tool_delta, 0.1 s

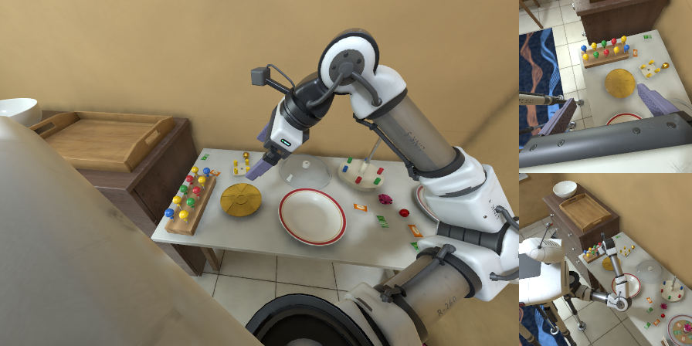R -4 237 307, -53 83 20, 19 -12 98, 110. Base. Head 34 44. Camera 1332, 0 69 72, 100 0 0

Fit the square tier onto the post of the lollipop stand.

R500500500 B506495496
